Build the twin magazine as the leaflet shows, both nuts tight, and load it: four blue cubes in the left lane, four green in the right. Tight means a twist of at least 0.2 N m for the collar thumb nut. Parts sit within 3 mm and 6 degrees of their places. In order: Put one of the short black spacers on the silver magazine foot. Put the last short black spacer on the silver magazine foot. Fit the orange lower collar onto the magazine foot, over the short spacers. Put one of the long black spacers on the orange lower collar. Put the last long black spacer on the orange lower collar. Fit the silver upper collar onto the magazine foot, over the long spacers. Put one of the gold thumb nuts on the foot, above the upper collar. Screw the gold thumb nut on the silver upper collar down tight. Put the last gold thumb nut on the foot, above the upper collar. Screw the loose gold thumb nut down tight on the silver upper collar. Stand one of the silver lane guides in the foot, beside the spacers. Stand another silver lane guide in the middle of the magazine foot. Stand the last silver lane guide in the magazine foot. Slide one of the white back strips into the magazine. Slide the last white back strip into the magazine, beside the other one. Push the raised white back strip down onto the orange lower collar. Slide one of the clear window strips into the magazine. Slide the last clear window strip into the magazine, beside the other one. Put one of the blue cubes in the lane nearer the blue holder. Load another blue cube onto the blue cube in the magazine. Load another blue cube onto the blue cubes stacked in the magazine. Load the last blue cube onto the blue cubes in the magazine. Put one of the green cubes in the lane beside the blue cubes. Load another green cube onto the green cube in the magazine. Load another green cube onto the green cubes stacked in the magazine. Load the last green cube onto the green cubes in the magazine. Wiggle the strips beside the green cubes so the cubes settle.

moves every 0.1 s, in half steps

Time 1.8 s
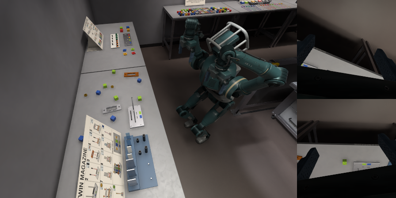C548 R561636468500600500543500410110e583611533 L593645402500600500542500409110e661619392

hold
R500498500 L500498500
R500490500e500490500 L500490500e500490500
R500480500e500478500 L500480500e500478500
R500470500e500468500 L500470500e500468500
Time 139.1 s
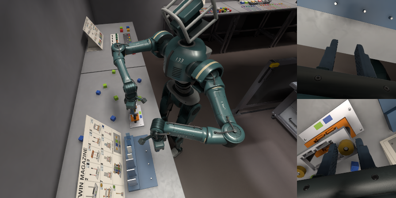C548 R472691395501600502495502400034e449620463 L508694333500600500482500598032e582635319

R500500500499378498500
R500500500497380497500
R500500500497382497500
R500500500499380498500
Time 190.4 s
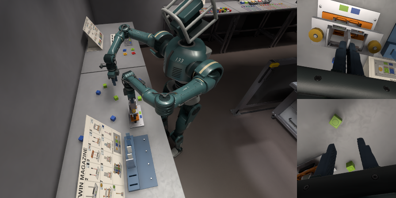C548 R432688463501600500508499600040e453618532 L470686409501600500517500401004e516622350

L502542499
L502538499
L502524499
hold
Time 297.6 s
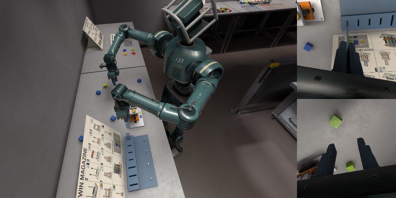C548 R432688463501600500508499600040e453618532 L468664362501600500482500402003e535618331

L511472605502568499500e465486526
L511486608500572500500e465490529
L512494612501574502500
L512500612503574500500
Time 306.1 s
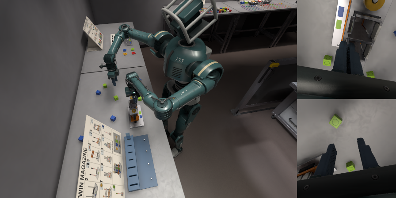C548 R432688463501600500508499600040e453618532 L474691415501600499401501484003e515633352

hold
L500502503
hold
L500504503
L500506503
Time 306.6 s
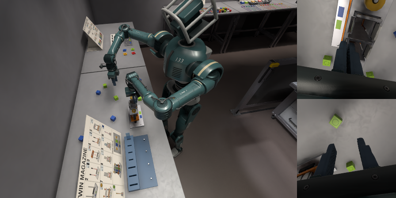C548 R432688463501600501508499600040e453618532 L474691415501600498402501483003e514633352

L500506503
L500506503
hold
hold
L500500500500500500500
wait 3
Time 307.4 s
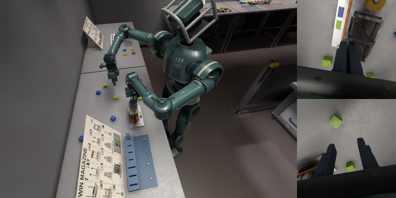C548 R432688463501600500508499600040e453618532 L474692415501600498401501483003e515633352

L498500501500500500523
L498502501
L501502502
hold
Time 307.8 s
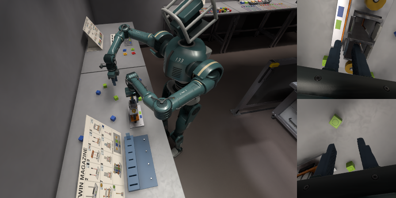C548 R432688463501600500508499600040e453618532 L474692415501600498401501483025e514633353

hold
hold
L500496500
L500478500
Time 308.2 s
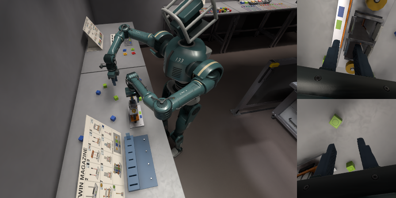C548 R432688463501600500508499600040e453618532 L474692415501600498401501483026e514633353

L498458494502494499500
L494444471500476500500
L490442444500456500500
L486462421500440500500
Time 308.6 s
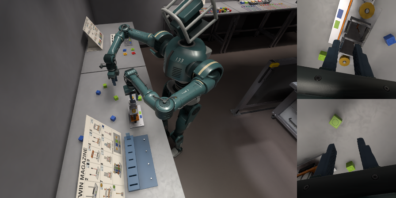C548 R432688463501600500508499600040e453618532 L473681409501600499406500466026e517628349

L485486409502428499500
L484498405502422499500e538496458
L482500403499422498500e539492460
L482500403499424498500
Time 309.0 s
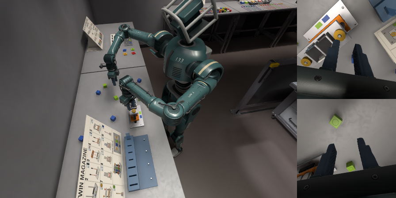C548 R432688463501600500508499600040e453618532 L470679389502600500438501421026e525627339

L482500403500424500500
L484502402500422500500
L485512406500424500500
L487536418499436498500
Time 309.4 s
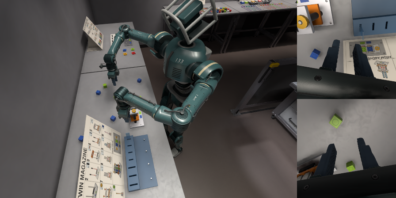C548 R432688463501600500508500600040e453619532 L466680368502600502491502400026e532628333

L488560432497448500500
L494564461498468501500e506524498
L499548486e503518500
L500526497500498500500e503508500
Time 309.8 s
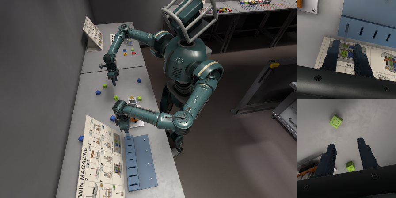C548 R432688463501600501508499600040e453618532 L464691359501600502517501401026e534633333

hold
hold
hold
hold
L500502500
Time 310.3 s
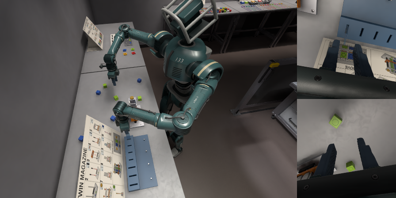C548 R432688463501600500508499600040e453618532 L464693359502600502517501401026e534633333

L498512501
L497524500497500500500
L497534500
L500538500
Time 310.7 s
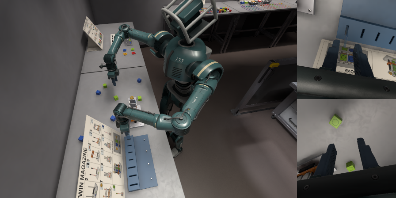C548 R432688463501600500508499600040e453618532 L464698359502600501517500401026e533635333

L502538499
L500530500
L500516500
hold
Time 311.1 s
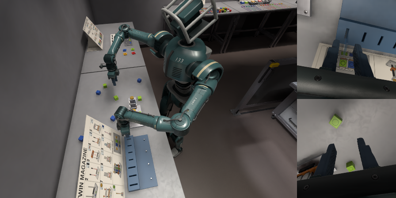C548 R432688463501600500508499600040e453618532 L464703359502600501517500401026e533638334

hold
L500500500500500500474
hold
hold
hold
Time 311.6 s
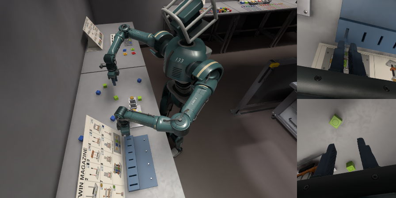C548 R432688463501600500508499600040e453618532 L464703359502600501517500401005e533638334

hold
hold
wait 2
L500480500
L500458500
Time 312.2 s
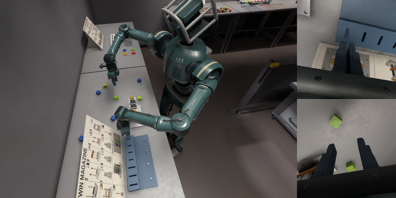C548 R432688463501600500508499600040e453618532 L464702359502600501517500401003e533638334

L500436500
L500422503e501462494
L499414506500506500500e499456496
L502412512500512500500e496452498
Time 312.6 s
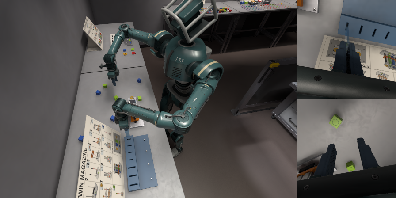C548 R432688463501600500508499600040e453618532 L464686359501600500515500401003e534630333

L505410522500520500500
L507410533500530500500
L511420548500544500500
L514436561499558498500
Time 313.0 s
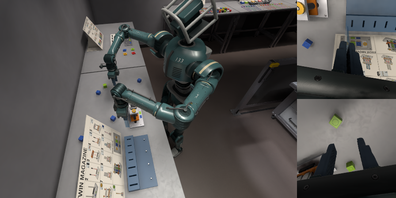C548 R432688463501600500508499600040e453618532 L466667366501600500493500400003e532621333

L516456567500566500500
L517472574502570499500
L518488576502570499500
L520496577500572500500e478492521
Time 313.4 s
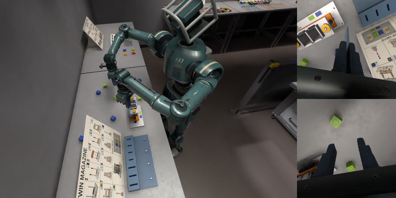C548 R432688463501600500508499600040e453618532 L469660382501600499445500417003e528619337

L518500576501572502500
L518500576501572502500
L518502576503572500500
L518506568502566499500
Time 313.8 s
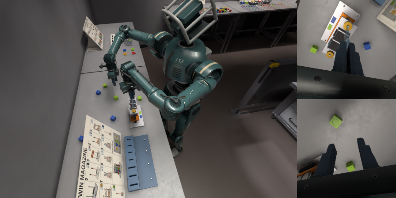C548 R432688463501600500508499600040e453619532 L474661398500600499409500458003e522619342

L512512549500548500500
L508516532500530500500
L504512515503514500500
L501504504
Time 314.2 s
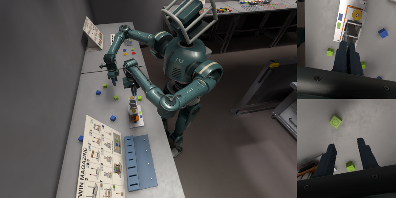C548 R432688463501600500508499600040e453619532 L476663406500600500402500482003e519621346

L500500500500500500500
hold
hold
L500504500
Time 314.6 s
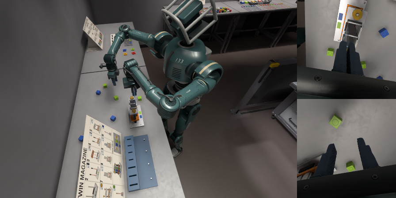C548 R432688463501600500508499600040e453619532 L476663406500600500402500483003e519621346

L500508500
L500512500497500500500
L502512499
L502512499
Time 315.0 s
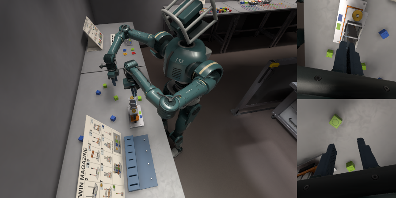C548 R432688463501600500508499600040e453619532 L476665406500600499402500482003e519621346

L500510500
L501510502499500498500
L501512502497500500500
L500512500
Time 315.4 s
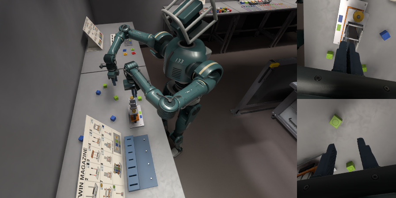C548 R432688463501600500508499600040e453619532 L476668406501600498402500482003e519623346

L502512499
L502510499499500498500
L500510500
L498510501
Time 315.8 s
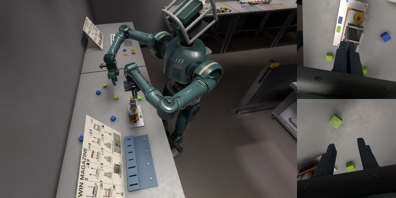C548 R432688463501600500508499600040e453619532 L476670406501600497402501482003e519624346

L500510500
L502508499
hold
hold
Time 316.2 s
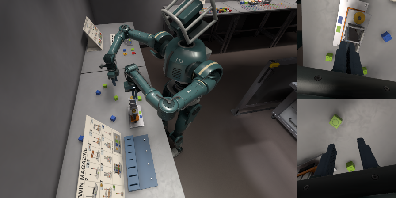C548 R432688463501600500508499600040e453619532 L476672406501600497402500482003e519624346

L500520500
L500540497
L500556497500502500500
L502562499
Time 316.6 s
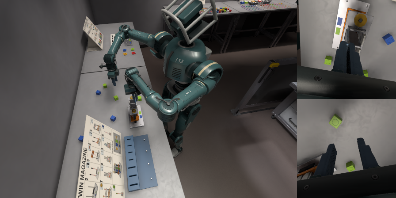C548 R432688463501600500508499600040e453619532 L476679406501600497401501483003e519628346

L502558499
L500548500
L500528500
hold
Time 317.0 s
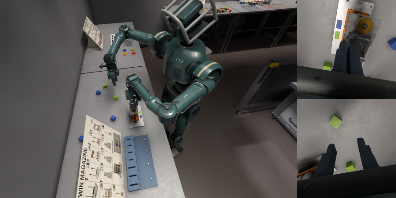C548 R432688463501600500508499600040e453619532 L476689406501600497401501483003e519634346

hold
hold
L499502498
L499506498500498500500
L500508500
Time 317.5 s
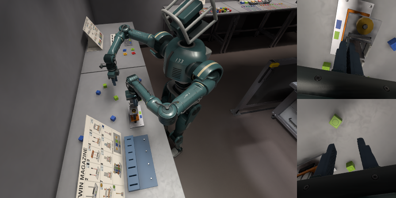C548 R432688463501600500508499600040e453619532 L476690406501600498402500482003e520634346

L502508499
L502508499
L500508500
L499506498
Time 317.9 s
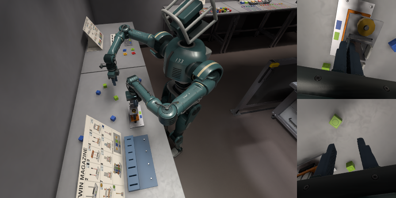C548 R432688463501600500508499600040e453619532 L476691406501600497402501482003e520635346

L499506498
hold
L502502499
hold
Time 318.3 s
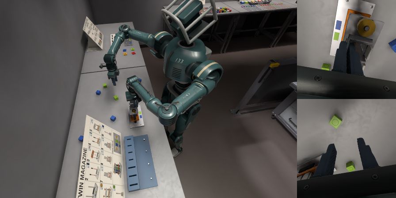C548 R432688463501600500508499600040e453619532 L476692406501600497402500482003e520636346

hold
R501508479500504500514 L499500498502500499510
R500516453500510500500 L499498498502500499509
R498528422500516500500 L500480500
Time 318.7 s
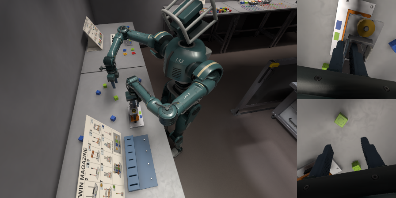C548 R432691456501600500513499599054e450619528 L476691405501600498402501482012e520636346

R497536399498522501500 L504462492e502472493
R500540386498524501500 L516460463
R500542381498526501500 L531466428
R499542379500526503500 L543482405
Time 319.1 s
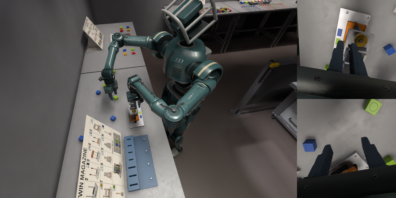C548 R431700432501600500531499595054e443622505 L480683395501600498402501482012e525631339

R499544379500526503500e493526376 L547496394
R497544383498524501500e506528381 L549504390500500500500
R496544392498524501500 L549504390
R499538420498518501500 L547504391
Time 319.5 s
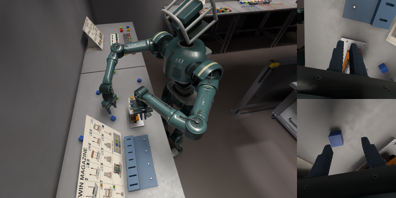C548 R431709408501600500547499588054e444629479 L491684371501600499402500482012e546630325

R501534450498510501500 L549504390
R498520478498506501500 L550504388
R498506494 L549504390e596492481
L547506394e586490488
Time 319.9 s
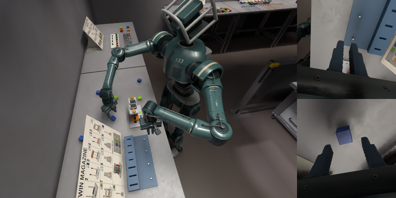C548 R430712404500600500551500586054e446632472 L501685347501600499402500482012e568630319

L545508401e576494494
R500500500 L533514424e553496498
L522516451e531498500
L509510480e516502500
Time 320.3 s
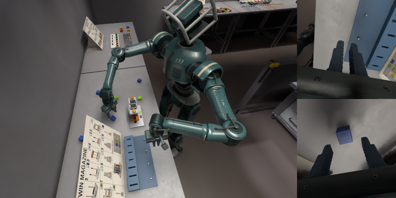C548 R431712404500600500551500586054e446632472 L508688333501600499402501482012e580629318

L504504492
hold
hold
R496514498500498500500
